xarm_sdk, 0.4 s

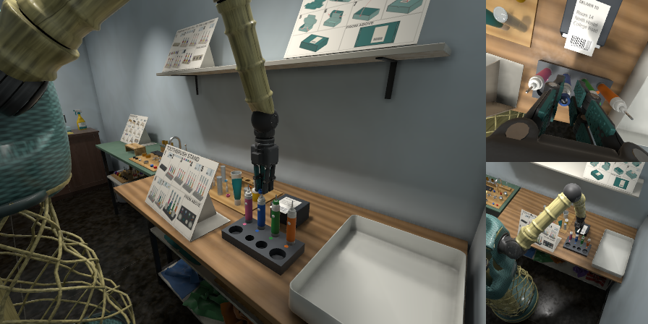R 603 -527 998, 0 0 -100, -8 -100 0, 19. Base. Camera 7 -945 1335, 72 62 -32, 65 -76 -2
arm.set_servo_cartesian([603.1, -527.0, 998.0, -179.9, 0.1, -4.3])
arm.set_gripper_position(145)
base.move(0.0, 0.0, 0.0)

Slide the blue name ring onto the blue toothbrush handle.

arm.set_servo_cartesian([604.2, -527.3, 978.8, -179.8, -0.2, -4.3])
arm.set_gripper_position(0)
base.move(0.1, 0.0, 0.0)
